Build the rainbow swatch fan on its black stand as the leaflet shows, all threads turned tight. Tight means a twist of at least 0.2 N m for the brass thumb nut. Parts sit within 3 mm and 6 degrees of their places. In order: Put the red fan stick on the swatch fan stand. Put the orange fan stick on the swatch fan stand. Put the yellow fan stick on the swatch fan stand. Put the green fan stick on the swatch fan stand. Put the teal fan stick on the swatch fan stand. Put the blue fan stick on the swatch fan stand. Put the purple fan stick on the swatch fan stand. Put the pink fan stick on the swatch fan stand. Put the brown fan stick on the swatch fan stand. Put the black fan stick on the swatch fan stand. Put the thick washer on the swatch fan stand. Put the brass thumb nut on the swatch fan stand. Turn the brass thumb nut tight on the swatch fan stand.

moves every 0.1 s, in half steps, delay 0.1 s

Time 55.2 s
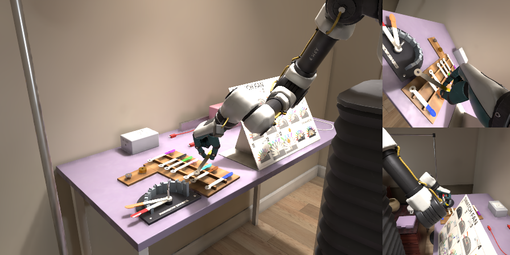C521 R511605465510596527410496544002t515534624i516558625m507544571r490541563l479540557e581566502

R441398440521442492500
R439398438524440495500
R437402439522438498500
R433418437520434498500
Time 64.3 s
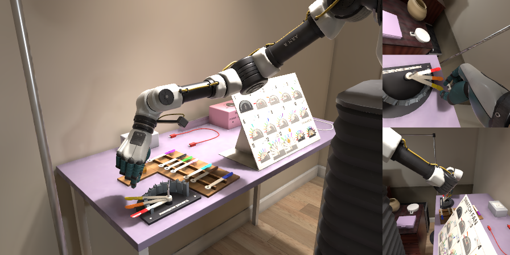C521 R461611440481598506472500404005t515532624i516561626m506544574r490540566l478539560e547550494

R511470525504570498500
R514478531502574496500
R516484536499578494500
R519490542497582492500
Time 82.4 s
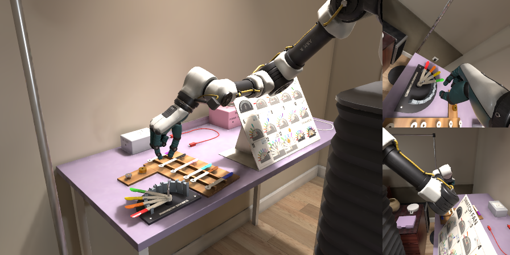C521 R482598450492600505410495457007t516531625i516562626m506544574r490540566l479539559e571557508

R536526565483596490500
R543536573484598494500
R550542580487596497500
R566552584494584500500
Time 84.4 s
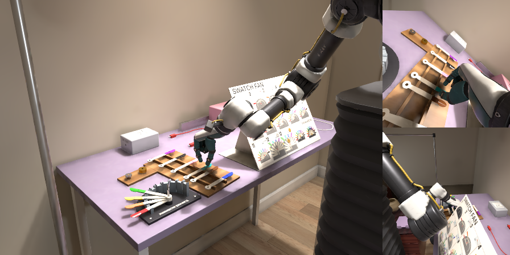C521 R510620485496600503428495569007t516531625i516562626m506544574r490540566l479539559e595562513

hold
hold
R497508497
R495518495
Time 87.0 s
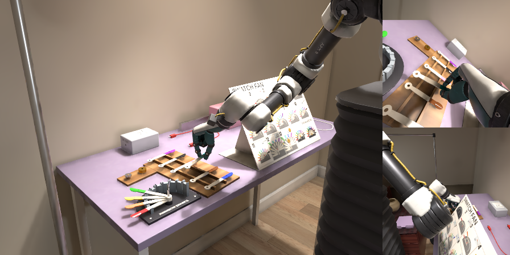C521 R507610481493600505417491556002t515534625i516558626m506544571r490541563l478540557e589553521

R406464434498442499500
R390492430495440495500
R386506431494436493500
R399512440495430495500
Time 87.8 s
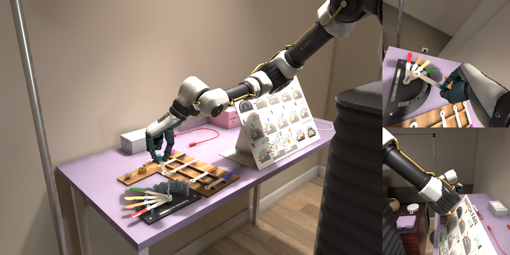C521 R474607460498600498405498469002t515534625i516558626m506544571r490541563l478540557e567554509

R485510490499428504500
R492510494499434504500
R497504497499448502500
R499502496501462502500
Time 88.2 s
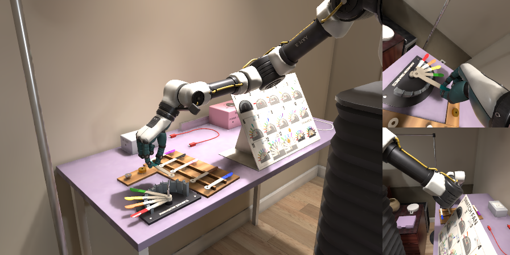C521 R471609459497600497429496430002t515534625i516558626m506544571r490541563l478540557e561550508

hold
R501498498500492500500
hold
hold
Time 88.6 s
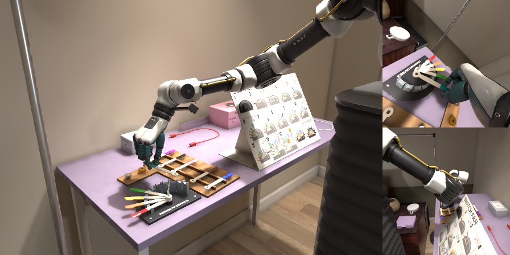C521 R470610458497600497439496421002t515534625i516558626m506544571r490541563l478540557e560550507

hold
hold
hold
R504496501
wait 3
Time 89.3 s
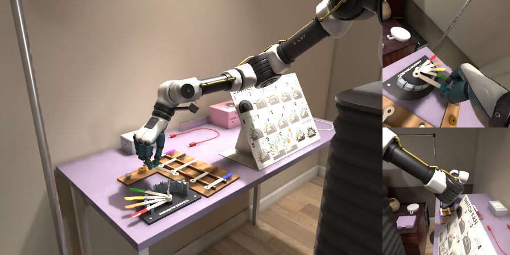C521 R471610459497600497439496421002t515534625i516558626m506544571r490541563l478540557e560550507

Rm500500499r500500499l501500500
hold
hold
hold
Rl501499500
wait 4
R495500481500506500500
R487502466500512500500
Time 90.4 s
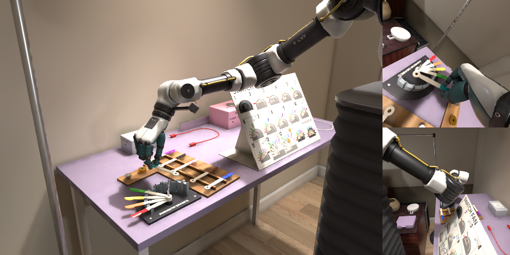C521 R470610458498600497438496422002t515534625i516558626m506544570r490541562l479539557e560550506

R483504459
R484502465502506499500
R490504478
R497504488
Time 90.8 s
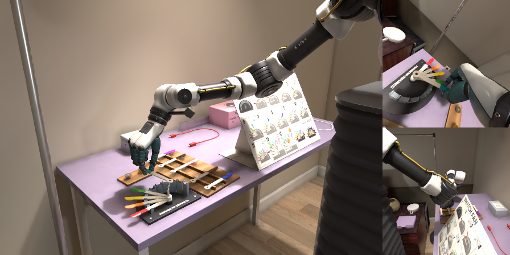C521 R467611452498600497434496425002t515534625i516558626m506544570r490541562l479539557e559555499

R499504496501500502500
R499502498
R501500498
R501500498
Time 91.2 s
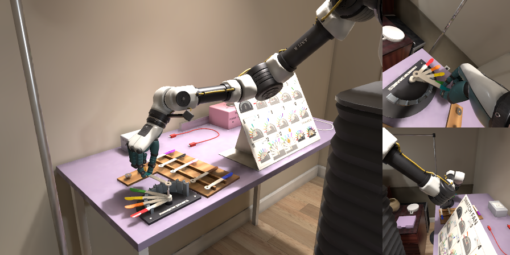C521 R467613451497600497434496425002t515534625i516558626m506544570r490541562l479539557e558557496

R501502498
R501502498
R501500498
R500498500
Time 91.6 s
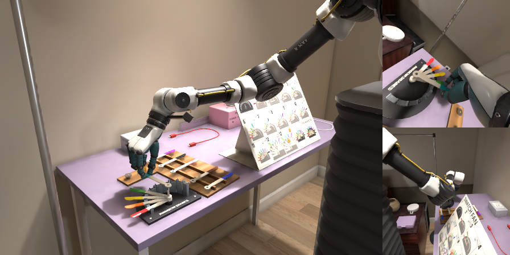C521 R466614451497600497434496425002t515534625i516558626m506544570r490541562l479539557e558557495

R502500499
R503502497
R505502497
R504502501
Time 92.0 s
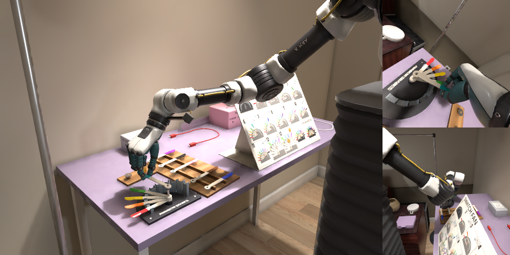C521 R467614451497600497434496425002t515534625i516558626m506544570r490541562l479539557e559558495

R502504501
R502506499
R501504498
hold
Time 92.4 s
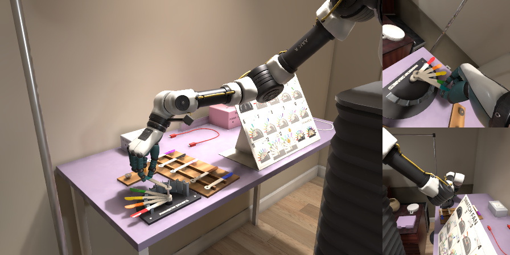C521 R467616451497600497434496425002t515534625i516558626m506544570r490541562l479539557e559558494

hold
hold
R502504499
R502514499
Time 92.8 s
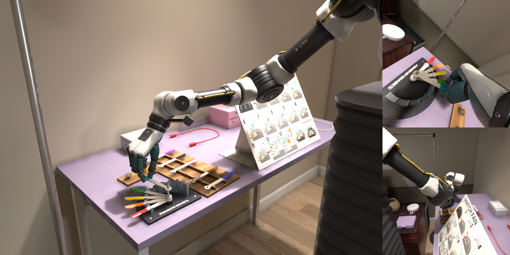C521 R467616451497600497434496425002t515534625i516558626m506544570r490541562l479539557e559558494

R501522498
R501524498
R502520499
R502512499
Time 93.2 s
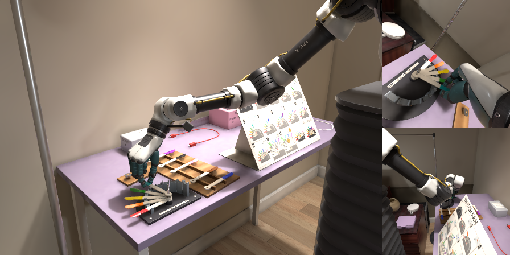C521 R466622451497600497434496425002t515534625i516558626m506544570r490541562l479539557e559560491

R503504497
hold
hold
hold
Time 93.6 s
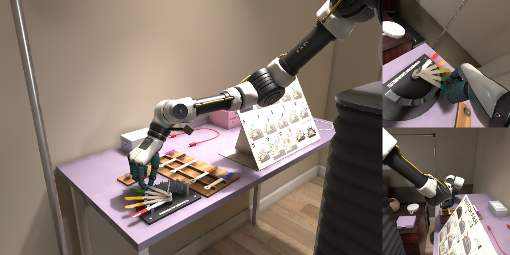C521 R467623451497600497434496425002t515534625i516558626m506544570r490541562l479539557e559560490

Rt500502500i500498500
Rt501500500i500499500
Rt500498500i500502500
Rt500496500i500504500
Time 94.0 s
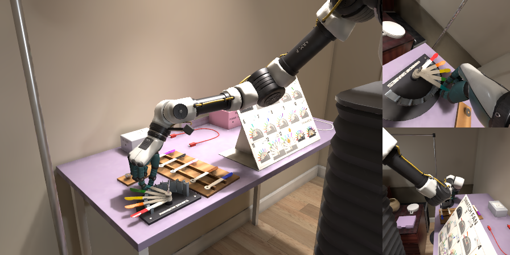C521 R467623451497600497434496425003t515533625i516558626m506544570r490541562l479539557e559560490

Rt500495500i500505500
Rt500497500i499505500m500500501r500500501
R502496499t500500499i499503499m500500502r500500502l500500501
Ri499501499l500500502
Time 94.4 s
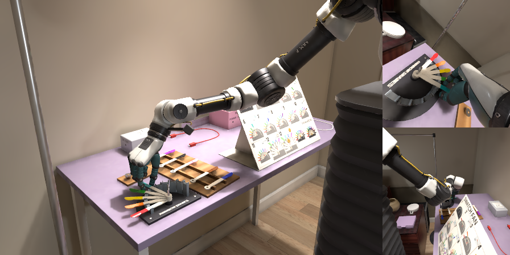C521 R467623451497600497434496425009t515529625i516563626m506544571r490541563l479539557e559560491

Rm500500502r500500502
R502496499
R502486499m500500502r500499501l500500501
R503470497
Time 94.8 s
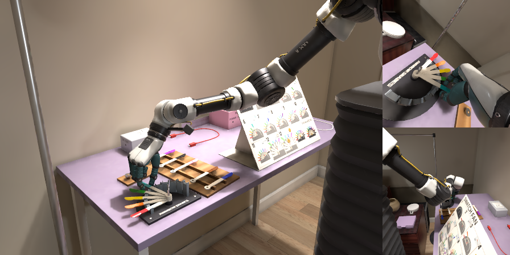C521 R467622451497600497434496425008t515530624i515563625m506544573r490541565l479539559e559560491

R513454494502506501500r500500501
R531442492503516505500
R550432486506528509500
R567422480509536510500
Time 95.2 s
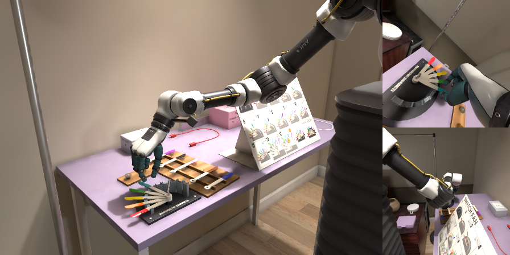C521 R471612450494600500427496432008t515530624i515563625m506544574r490540566l479539560e564559499

R579420479511550509500
R586428487507568504500
R585450502502582499500
R573476516495588495500
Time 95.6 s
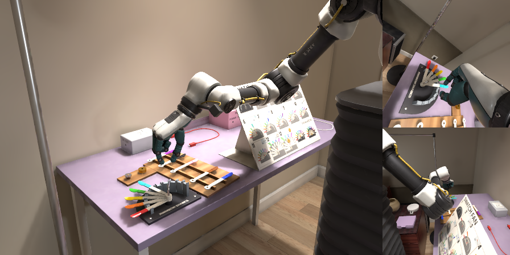C521 R487599448492599508406495467008t515530624i515563625m506544574r490540566l479539560e576564502

R565502526487590491500
R559522534483588490500
R563534541482588495500
R575544546483588498500
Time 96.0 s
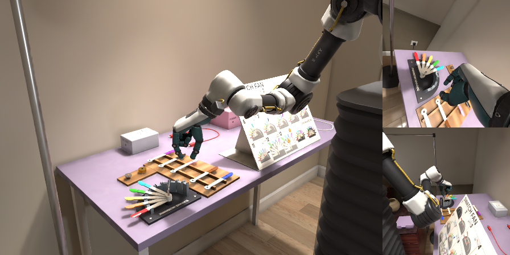C521 R499601454499600499404499526008t515530624i515563625m506544574r490540566l479539560e586570497

R588554549490578501500
R596558549501560502500
R595558545508540500500
R583550538512522499500
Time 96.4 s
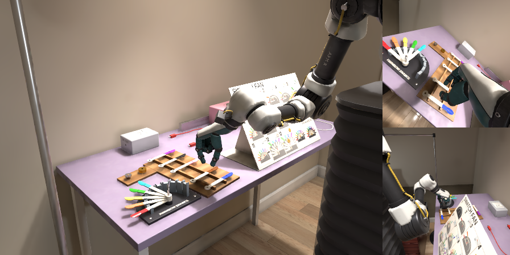C521 R514611463496600496422500562008t515530624i515563625m506544574r490540566l479539560e598573496

R563542526512512499500
R537534515
R518524505504502499500
R506512500
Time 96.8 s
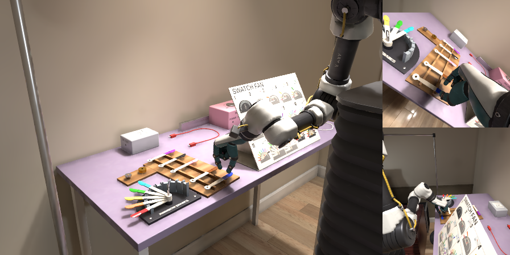C521 R525619468496600502427496568008t515530624i515563625m506544574r490540566l479539560e612574494

R501502498
R499498498502500499500
hold
hold
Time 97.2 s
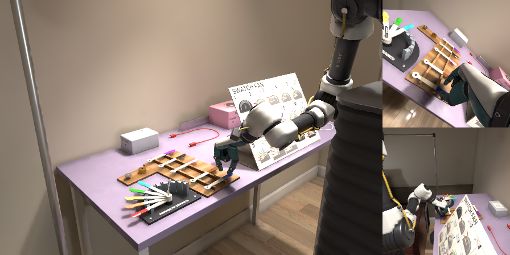C521 R526620468497600503427495568008t515530624i515563625m506544574r490540566l479539560e613574494

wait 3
R499498496
hold
R497498495
hold
hold
R501498498
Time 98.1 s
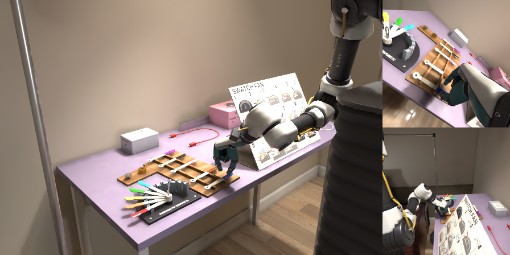C521 R525620468497600503427495568008t515530624i515563625m506544574r490540566l479539560e613574493

hold
R501502498
R499512498500502500500
R499522498
R499522498
R501518498
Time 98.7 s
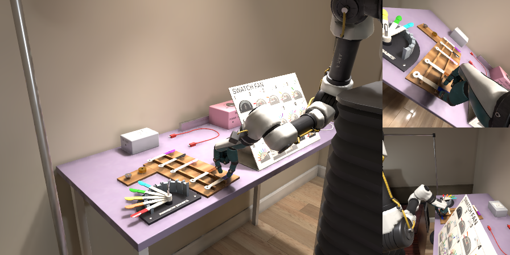C521 R525623468497600503428496569008t515530624i515563625m506544574r490540566l479539560e613575492

R501510498
hold
R499500498
hold
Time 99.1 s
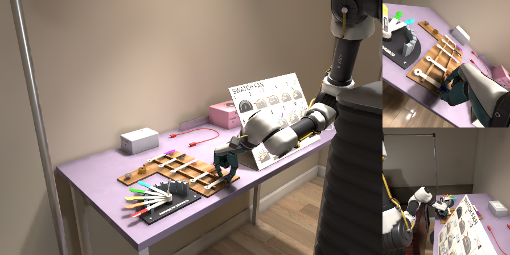C521 R526625468497600503427496569008t515530624i515563625m506544574r490540566l479539560e614575492

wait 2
Rt500504500i500496500
R499496496
Ri500496500
Rt500504500i500496500
